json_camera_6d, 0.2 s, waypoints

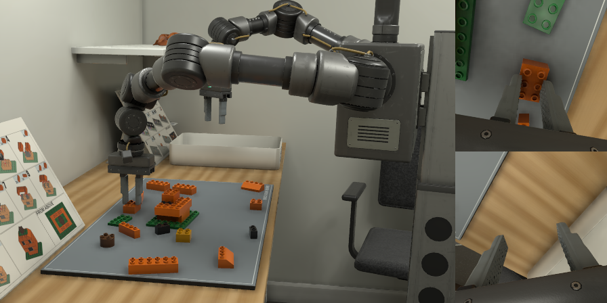R -42 -108 1839, -3 98 20, -65 -17 74, 61. L -249 125 1455, -2 98 20, -98 -6 17, 24. Base. Camera 1242, 2 -98 -20
{"right": {"position": [-0.042, -0.108, 1.839], "rotation": [-0.756, 0.115, -0.645, -0.654, -0.170, 0.737], "gripper": 0.061}, "left": {"position": [-0.249, 0.125, 1.455], "rotation": [-0.183, 0.193, -0.964, -0.983, -0.057, 0.175], "gripper": 0.024}, "base": [0.000, 0.000, 0.000]}

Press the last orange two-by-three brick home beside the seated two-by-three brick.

{"right": {"position": [-0.042, -0.107, 1.839], "rotation": [-0.756, 0.115, -0.645, -0.654, -0.170, 0.737], "gripper": 0.061}, "left": {"position": [-0.249, 0.122, 1.454], "rotation": [-0.183, 0.192, -0.964, -0.983, -0.057, 0.175], "gripper": 0.000}, "base": [0.000, 0.000, 0.000]}
